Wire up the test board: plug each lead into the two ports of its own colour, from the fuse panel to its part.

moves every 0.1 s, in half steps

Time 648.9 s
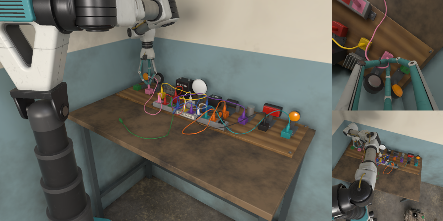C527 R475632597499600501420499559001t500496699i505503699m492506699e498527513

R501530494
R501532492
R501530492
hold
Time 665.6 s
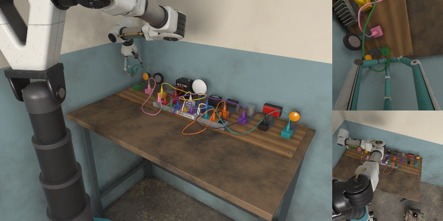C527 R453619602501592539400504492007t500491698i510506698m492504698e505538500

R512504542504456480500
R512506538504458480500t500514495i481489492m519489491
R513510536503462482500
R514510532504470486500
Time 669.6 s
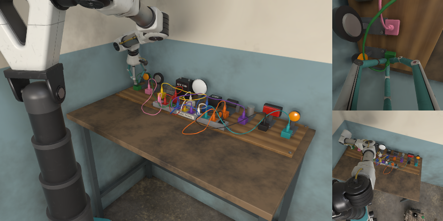C527 R456637612501595532410514459006t500491697i509506698m492504698e490539508

R498508495502500494500t500522491m529484485
R496512494
R498516495i471482485
hold
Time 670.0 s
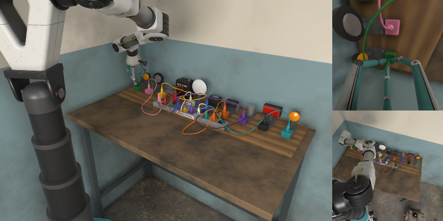C527 R456637612502594534410517459006t500492697i509506698m492504698e490540508

R500516496
hold
hold
R500518496t500524490i470481484m532483483
R500520496i469481484m533483483
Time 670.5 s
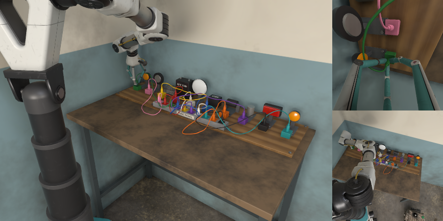C527 R456637612503594534410517459006t500492697i509506697m492503698e490540508

R501522494
hold
hold
hold
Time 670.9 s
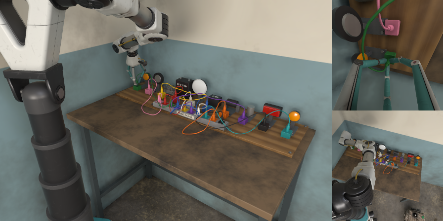C527 R456637612503594534410517460006t500492697i508507697m491503698e490540508

R500522496t500525489i468480483m534482482
R500526496
hold
R498524495
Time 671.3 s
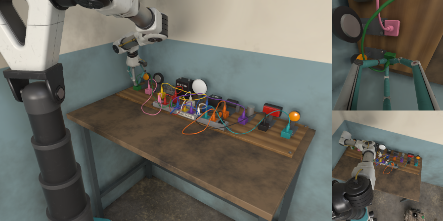C527 R457639612503594534410517460006t500492697i507508697m490501698e489541508

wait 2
R497510497
R497502497m536485481
R496496498
R496492498
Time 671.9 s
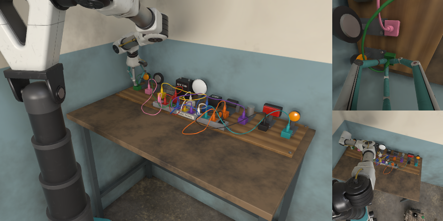C527 R457638612503594533410517459006t500492697i507508697m490501698e489540508

R494492498
hold
Rt500518494i478482489m527489488
Ri478483489
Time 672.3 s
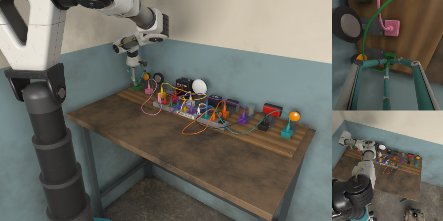C527 R457638612503594533410517459006t500492697i507508697m490501698e490540508

Rt500520492i474481486m531487485
R496494498t500524490i471479484m535485482
Rt500525489i469478483m536484481
R497496497t500517493i478483488m526489487
Rt500501499i496493497m508500496
R495494496t500490502i508500502m495508501
R497488497t500488502i510502502m493509501
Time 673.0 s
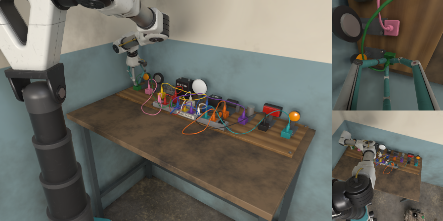C527 R456638612503594533410517459008t500490697i508508698m489502698e490540508

R500464496t500489502i510502502m493510502
R501436494i505502501m496503501
R500404489i501500500m499500500e543452501
R500382480i499500500
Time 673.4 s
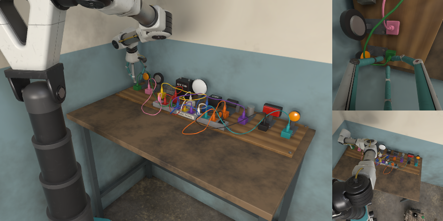C527 R456630611503594533410517460029t500478700i518510700m483511700e494537507

R502372466
R503374453t500501500
R502390444
R504406441t500501500
